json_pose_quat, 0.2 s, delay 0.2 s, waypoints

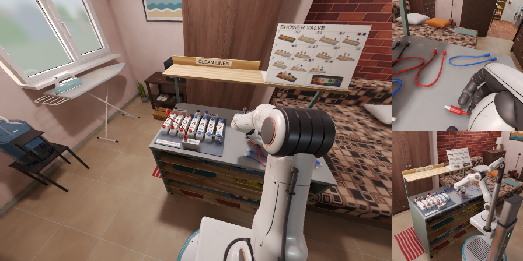R 703 -81 888, 44 -7 -90, -10 -99 3, 28, tips 23 31 159, 24 99 157, 9 62 105, -14 57 93, -30 56 85. Base. Head 14 43. Camera 22 176 1541, 71 17 -69, 23 -97 0
{"arm": {"position": [0.703, -0.081, 0.888], "rotation": [0.027, 0.973, -0.043, 0.227], "gripper": 0.028, "thumb": [0.023, 0.031, 0.159], "index": [0.024, 0.099, 0.157], "middle": [0.009, 0.062, 0.105], "ring": [-0.014, 0.057, 0.093], "little": [-0.030, 0.056, 0.085]}, "base": [0.000, 0.000, 0.000], "head": [0.236, 0.757]}

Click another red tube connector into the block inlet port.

{"arm": {"position": [0.704, -0.093, 0.889], "rotation": [0.032, 0.972, -0.046, 0.228], "gripper": 0.013, "thumb": [0.024, 0.042, 0.155], "index": [0.024, 0.089, 0.157], "ring": [-0.014, 0.057, 0.094], "little": [-0.030, 0.056, 0.084]}}
